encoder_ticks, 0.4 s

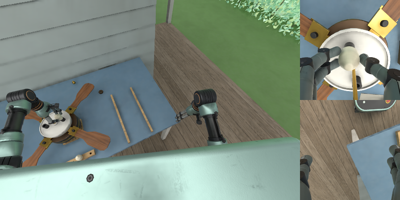R joints -9 10 119 10 -109 -85, 358 -270 246, 0 0 -100, 0 100 0, 126, tips 0 -75 146, 12 74 147, -12 74 147. L joints 12 42 72 41 -88 -4, 455 538 227, 0 0 -100, -99 -13 0, 29, tips 0 24 145, 12 -23 147, -12 -23 147. Torso joints 931. Base. Camera 119 -6 916, 50 -5 -87, -10 -99 0
1945,2159,3401,2164,803,1080,126,0,-75,146,12,74,147,-12,74,147,2181,2528,2868,2518,1047,1999,29,0,24,145,12,-23,147,-12,-23,147,931,0,0,2048

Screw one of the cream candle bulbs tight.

1945,2158,3401,2164,803,1080,126,0,-75,146,12,74,147,-12,74,147,2185,2527,2865,2516,1044,1937,11,0,10,141,12,-12,143,-12,-13,143,931,0,0,2048
